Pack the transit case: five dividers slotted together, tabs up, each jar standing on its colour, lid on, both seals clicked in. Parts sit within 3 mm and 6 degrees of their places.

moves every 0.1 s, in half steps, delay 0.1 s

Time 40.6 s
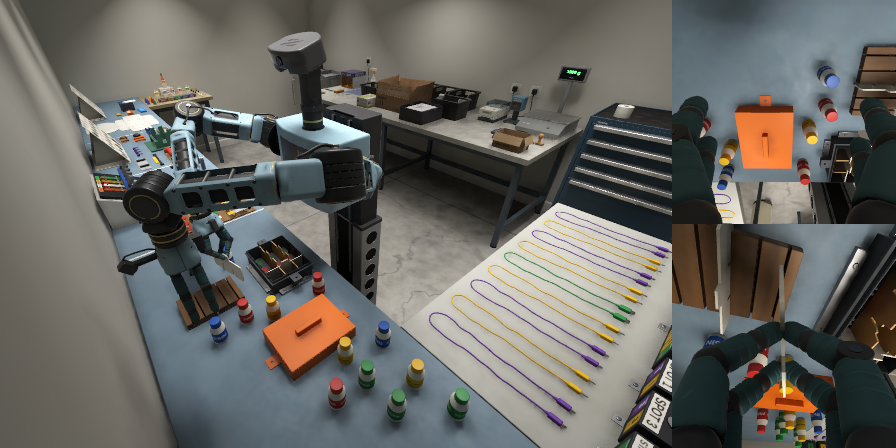C535 R406654433524596483555501584000t519493629i519505630m481506630r481493630e375573511 L421617359500600500439500579112t519566631i519434631m481434631r481566631e497561373

R589496552502388499500
R589498552501388498500
R590500553501388498500e512506455
R592502554501392498500e516504448
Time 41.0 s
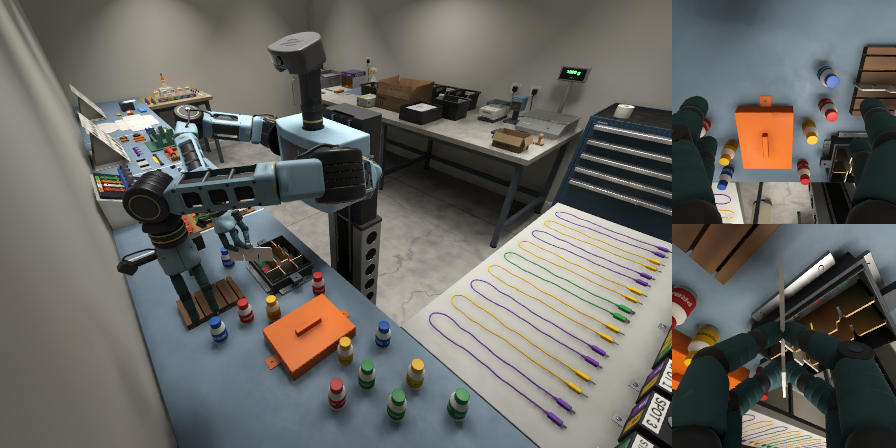C535 R420654442529596501496500600000t519493629i519505630m481506630r481493630e375576508 L421617359500600500439500579112t519566631i519434631m481434631r481566631e497561373

R590508553501404498500
R583514551501420498500
R562526538501446498500
R539532524500468500500
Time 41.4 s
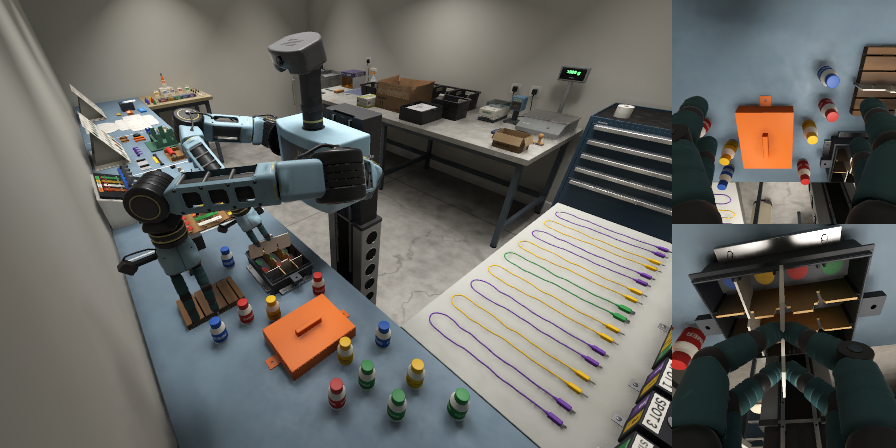C535 R435656451524596517444500583000t519493629i519505630m481506630r481493630e378577499 L421617359500600500439500579112t519566631i519434631m481434631r481566631e497561373

R517526514500486500500
R506516506
hold
hold
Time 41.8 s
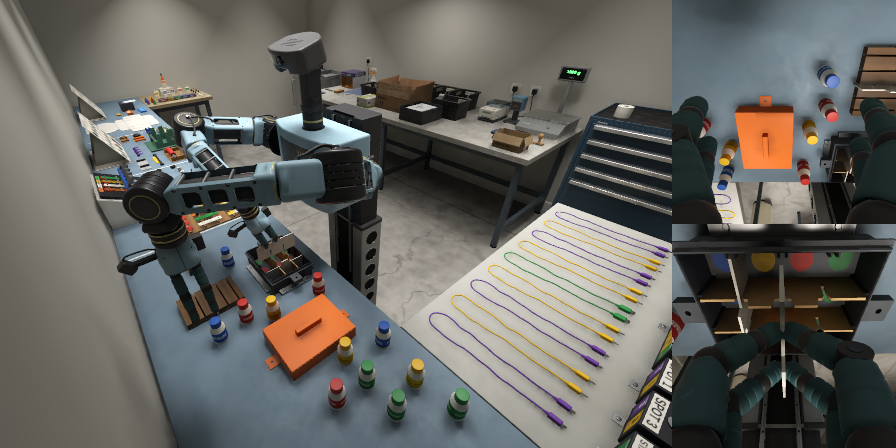C535 R437659452523596518439500579000t519493629i519505630m481506630r481493630e378578496 L421617359500600500439500579112t519566631i519434631m481434631r481566631e497561373

hold
R498502501501500498500
R496506501502500499500
R494512500
R498520501
